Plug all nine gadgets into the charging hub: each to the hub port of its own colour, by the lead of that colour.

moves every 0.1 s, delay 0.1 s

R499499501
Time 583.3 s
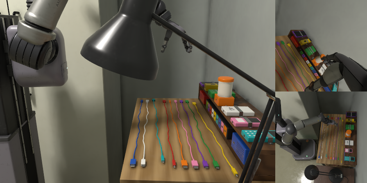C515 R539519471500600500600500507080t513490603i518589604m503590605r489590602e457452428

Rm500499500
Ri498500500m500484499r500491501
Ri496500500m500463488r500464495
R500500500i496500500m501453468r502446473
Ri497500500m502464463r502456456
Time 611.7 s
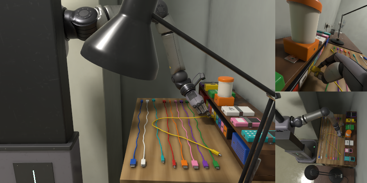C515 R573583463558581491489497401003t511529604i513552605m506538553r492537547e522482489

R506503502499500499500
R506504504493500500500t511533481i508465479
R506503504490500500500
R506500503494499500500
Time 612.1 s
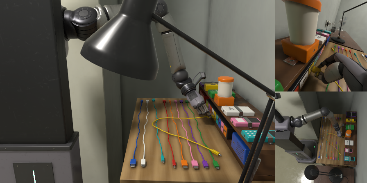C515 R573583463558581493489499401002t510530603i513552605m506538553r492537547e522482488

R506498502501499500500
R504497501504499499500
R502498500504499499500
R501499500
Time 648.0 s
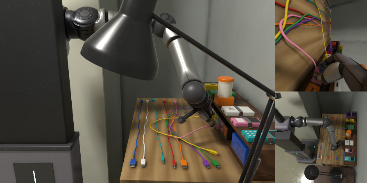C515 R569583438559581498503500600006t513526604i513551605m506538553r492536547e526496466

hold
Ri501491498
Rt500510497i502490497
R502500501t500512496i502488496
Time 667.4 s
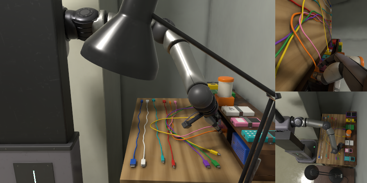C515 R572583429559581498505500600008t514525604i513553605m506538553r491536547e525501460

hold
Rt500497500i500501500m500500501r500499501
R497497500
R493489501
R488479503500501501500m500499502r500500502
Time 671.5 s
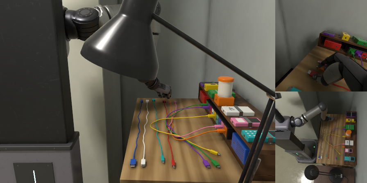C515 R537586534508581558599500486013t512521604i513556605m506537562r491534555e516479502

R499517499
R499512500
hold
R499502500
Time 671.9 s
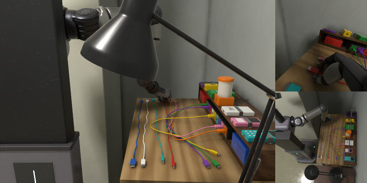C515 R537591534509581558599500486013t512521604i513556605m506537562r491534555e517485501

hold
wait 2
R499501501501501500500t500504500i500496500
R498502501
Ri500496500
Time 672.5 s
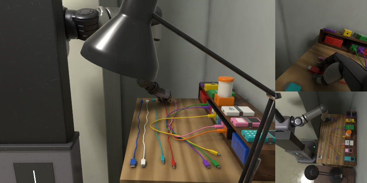C515 R537592534509581558599500486012t513522604i513556605m506537562r491534555e517485501

Rt500504500i500496500
Ri500495500
R500500501t499501500i500497500
R499491501499501501500t500505499i501494498
R496480502499504501500t501512496i502489495m500500497r500500498
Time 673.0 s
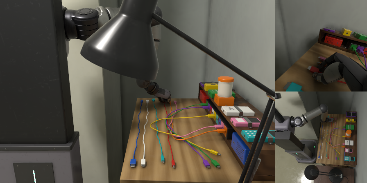C515 R537592534509580559599500485007t513524605i513552606m506537562r491534555e517486501

R489469505500513500500t501514495i502487494
R480463508500523499500t501509498i501493498r500500498
R474462509500531499500t500507498i500494498m500500497r500500498
R472464508499535500500t500509498i501492498r500500498
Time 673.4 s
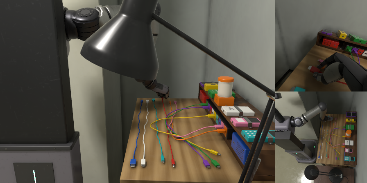C515 R535584535515581557597501474005t513526604i513550605m506537559r491534553e515479503

R480470495499536500500t501510497i502489497m500500497r500500498
R493476479499536500500t501512496i502488496r500500498
R510486460499533500500t501514496i502486495m500500498r500500498
R523493447500529500500t502515495i503485494m500500498r500501498
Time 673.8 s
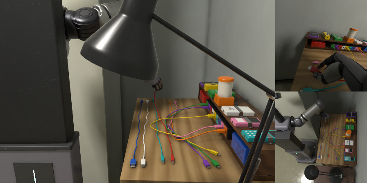C515 R529574535536581547580500440005t513526604i513551605m506537556r491534551e511472506

R531499439500527500500t501512496i502487495m500500498r500501498
R534501437500525500500t501507498i501493498m500500498r500501498
R535502437500525500500t501506498i500495498m500501498
R536502437500526500500r500501499
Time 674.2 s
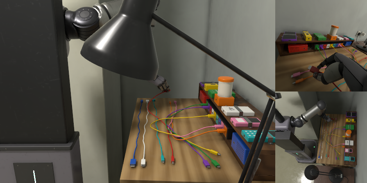C515 R538573517548581534557500418005t513526604i513550605m506537554r491535548e515470498

R539504440500527500500t501507498i501493498
R541507442500529500500t501506498i501494498
R543510447499529499500t501507498i501493498e512513481
R543513454499529499500t501508498i501491497e513519482
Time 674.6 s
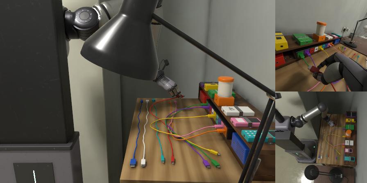C515 R550574497555581518531501405006t513526604i513551605m506538553r491536547e517469492

R539515464499525500500t501507499i501493498e513523483
R534515475500521500500t501506499i501494498e512526485
R529515483500516500500
R525514488500513500500t500506498m500499501
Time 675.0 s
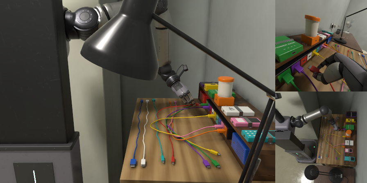C515 R564579483558581501502500400006t514525604i513551605m506538553r491536547e521476487

R517510492500509500500
R509506495
hold
hold
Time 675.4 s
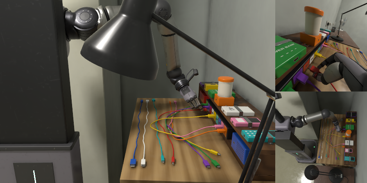C515 R570583480558581494490500400006t514525604i513551605m506537553r491536547e523483483

R499499500500500499500
hold
hold
hold
R501498500499499502500
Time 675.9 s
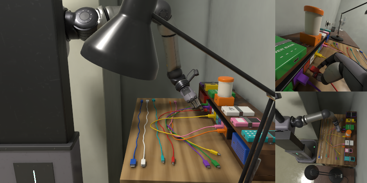C515 R571583480559581494490500401006t514525604i513551605m506537553r491536547e524483483

R503498500499498504500
R505498500499498504500
R505498500
R505499500
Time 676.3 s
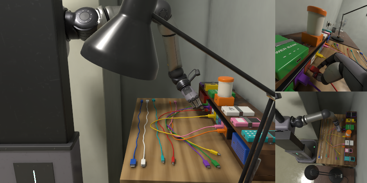C515 R572583480556583494491499400006t514525604i513551605m506537553r491536547e524483483

R505499499
hold
R502499500500500500500
R501499500t501507498i501493498
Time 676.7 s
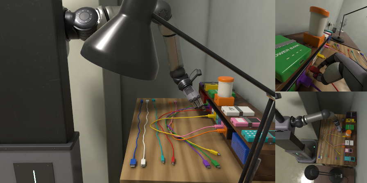C515 R573583479555583494491499400006t513525604i513551605m506537553r491536547e524483482

Rt502509498i501492498
Rt502511497i502490497m500501499
Rt502512496i502488496
R501499501502500500500t503521492i504479491m499500500
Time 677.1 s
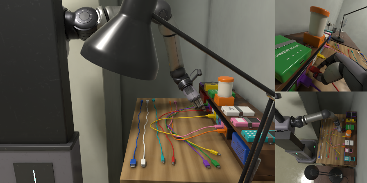C515 R573583479555583494491499400005t513526604i513551605m506538553r491536547e524483482

R503500501506500500500t505532484i506469482m500500501
R504501501t505533482i507467479
R506501502500500499500t506534482i508466479
R507501504494500500500t506533482m500500499
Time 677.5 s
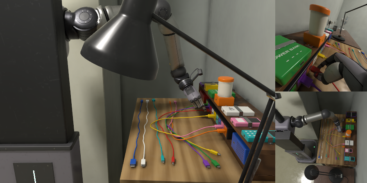C515 R573583479555584498491503400003t512528603i513551605m506538553r491536547e523482482

R507502504489499500500
R507501504492499500500t507533482
R506498502499499499500
R506497501506500499500
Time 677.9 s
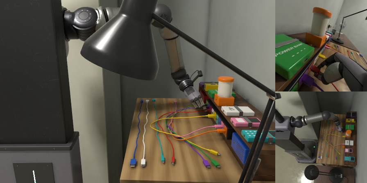C515 R574584480554583490491494401003t512529603i513551605m506538553r491536547e524487481

R506497500510500499500
R506500500
R505502502501499499500
R504503503495499500500
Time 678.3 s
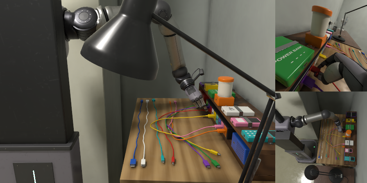C515 R575583480555584497491502400003t512528603i513551605m506538552r491536547e524484482

R505503504490499500500
R505501503
R505499502499499500500
R503498500504499499500
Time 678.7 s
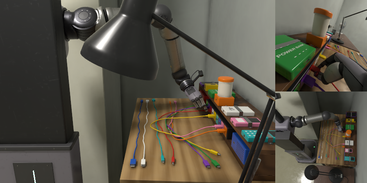C515 R575584480554583490491494401003t512529603i513551605m506538552r491536547e525488481

R501498499505500499500
R499498499
hold
hold
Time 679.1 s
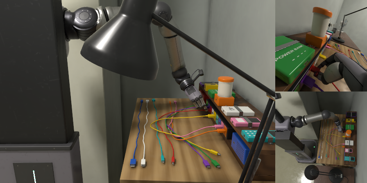C515 R575583480555583493491498400003t513528603i513551605m506538552r491536547e524485482

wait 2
Rt503518493i503481492
Rt499500500i500499500
Rt500499500i500501500
Rt500498500i500503500
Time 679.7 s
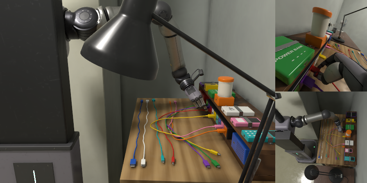C515 R575583480555583494491498400005t512527604i513551605m506538552r491536547e524484482

R499500500t501497500i500503500
hold
hold
Rt500498500m500499504r500499503
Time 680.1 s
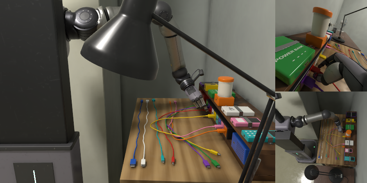C515 R575583480555583494491498400010t513524604i513555605m506538552r491536547e524484482

R496493501i500501500m500498506r500498505
R491484501t500499501m500499507r500498506
R483476506500496500500m500500505r500499505
R475474512500490500500m500501504
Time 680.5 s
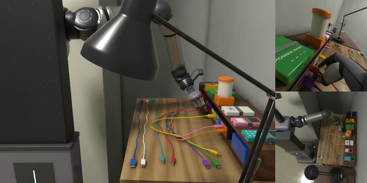C515 R574582480555583494491498400011t513522604i513556605m506536558r491534552e523482483

R467478524500481500500m500500502r500500502
R460486538501470499500m499500502
R455494550501461499500e487481519
R452499556502456499500e490489517
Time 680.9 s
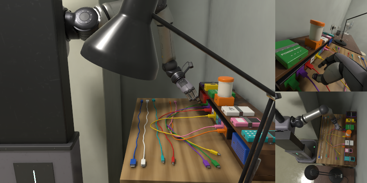C515 R565575486556583504509499400011t513522605i513556605m506536562r491534555e519472489

R451502558502454500500e493496514
R452503558502453500500
R454504557502453500500
R456505555502453499500
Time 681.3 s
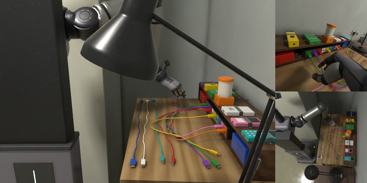C515 R551575505548583531555500416011t513522605i513556606m505536562r491534555e516469494

R457507554502453499500
R457508554502453500500
R460509551501456500500
R464512546501462500500
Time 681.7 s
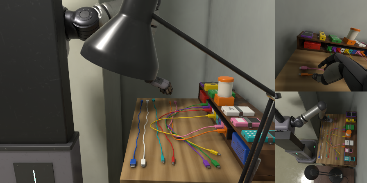C515 R537577524526582552589500454011t513522605i513556606m505536562r491534555e515472499

R470516539501472500500
R476520531
R483519521e503525506
R490513511
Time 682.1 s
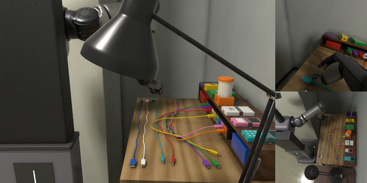C515 R526582538507581558599500488011t513522605i513556606m505536562r491534555e515477503

hold
hold
hold
hold
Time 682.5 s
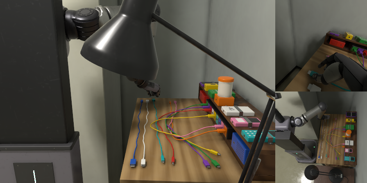C515 R523585541506581558599500489011t513522605i513556606m505536562r491534555e515481503

R499506500500499499500
R499512500
R499517500
R499518500
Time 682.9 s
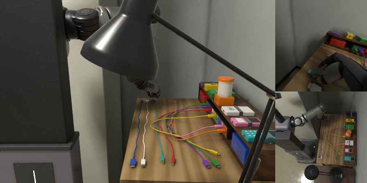C515 R523588541506581558600500490011t513522605i513556606m505536562r491534555e515483504

R499513500
R499507500
hold
hold
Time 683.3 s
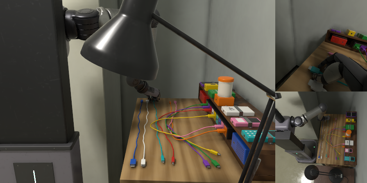C515 R523592541506581558600500490011t513522605i513556606m505536562r491534555e515488505

hold
R499501500t500504500i500495500
R499502500t500505500
Rt499505500i500494500
R500502500t499506500i500494500
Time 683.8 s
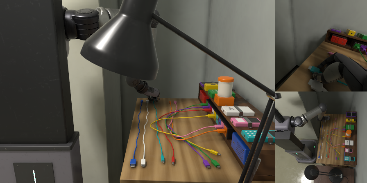C515 R523592541506581559600500490007t514525605i513553606m505536562r491534555e515488505

Rt499502499i500497499
R500501500t499509497i501491497m500500499r500500499
R501491499500501501500t500515494i502486494m500500497r500500497
R503479498500504500500t501519493i503483493
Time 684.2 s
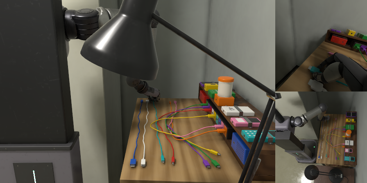C515 R523592541506581559600500490005t514526605i513551605m505536562r491534555e515488505

R511467495500514500500t501515495i503486495
R519462490500525500500t501510497i502491497m500500497r500500498
R526461486500533500500t501508498i501493498r500500498
R530463481500537500500t501510497i501491497m500500497r500500498
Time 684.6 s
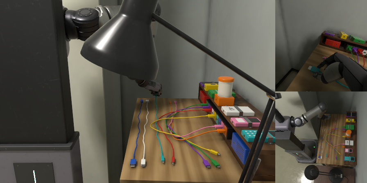C515 R528582539515581557597500474005t513527604i514551605m505537558r491534552e516481502

R532467471500539500500t501511497i501489496m500500497r500500498
R533473460500539500500t501513496i501487495r500501498
R533480448500539500500t501515495i501485494m500500498r500501498
R534486440499537499500t502517494i503484494m500500498r500501498
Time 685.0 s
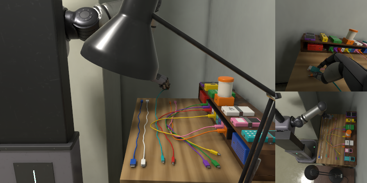C515 R539572529537581546578501437005t513526604i513551605m505537555r491535549e516472497

R533490435499536499500
R533492433499534499500m500501498r500501499
R530495431500531500500r500501499e497487493
R526498429500528500500e497490495
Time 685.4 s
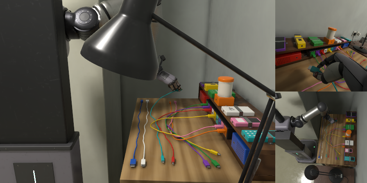C515 R550569508552581528548500412004t514527604i515551605m505537553r491536547e516467491

R521503428500523500500e499495497
R517507427500519499500e500501501
R513511426500514499500t502512497i500488496e503507501
R509514425499511500500t501507498i499493498e507513496
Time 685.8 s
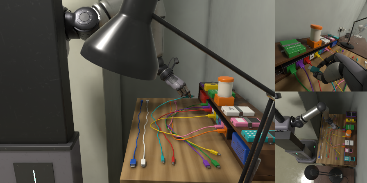C515 R557571484557581515524500403005t514527604i515551605m505538553r491536547e516464490

R507517426499509500500t502508498i500492497
R508518431500509500500t501508498i501492498
R513519447500512500500m500500501
R519519466500516500500t500508498
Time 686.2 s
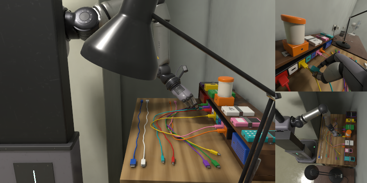C515 R560576461558581508514500401005t515526605i513552606m505538552r491536547e518469488

R523518484499519500500i501491497
R523516495500518500500i501492497
R516510499500513500500r500500501
R508505500t499508498
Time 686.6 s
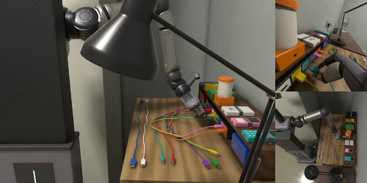C515 R568582455559581497494500400005t515526605i513551605m505538553r491536547e522477485

R502501501500503500500
hold
hold
hold
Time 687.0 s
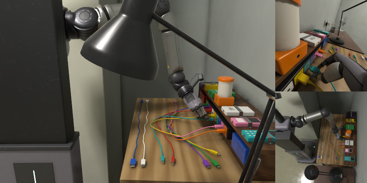C515 R569583455559581494490500400006t514526605i513551605m505538553r491536548e522479484

R501499500499499501500
R502499500498498501500
R504499499
R505499500
R506499500
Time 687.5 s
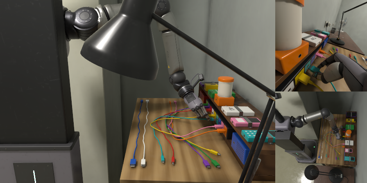C515 R570583455558581494491499400006t514526605i513551605m505538553r491536548e523479483

R505499500
R503499500
R502499500
Rt501510497i501491497
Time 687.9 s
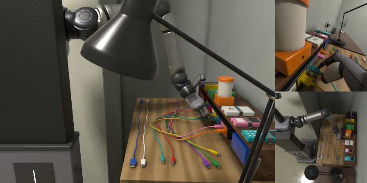C515 R571583454558581494492498400006t513526605i513551605m505538553r491536548e523479483

Rt502512497i502489497r500500499
Rt502513496i502487496
Rt502515495i502485495m500500499
Rt502518494i503481493
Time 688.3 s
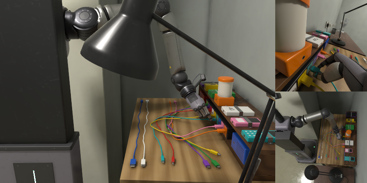C515 R572583454558581494492498400005t513527605i513552605m505538553r491536547e523480483

R502499500503500500500t504528487i506472486m500500501r500500501
R504500500507500500500t505535480i508465479m500500501
R505500501504500500500
R506501502498499500500t506535480i508465478m500500499r500500499
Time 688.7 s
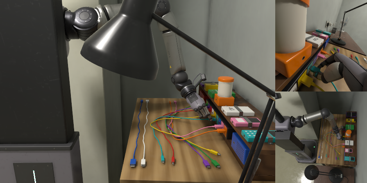C515 R572583454558582496492501400003t513528604i513551605m505538553r491536548e523479483

R507502503492499500500i508464478
R508502504490500500500
R507500503494500500500
R507497502501500499500
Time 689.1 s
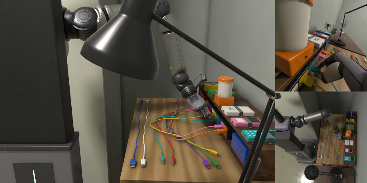C515 R573584454557582492492496400003t513529604i513552605m505537553r491536547e523481482

R506497500508499499500
R506498500511499499500
R505500501506499499500
R505502502499500499500
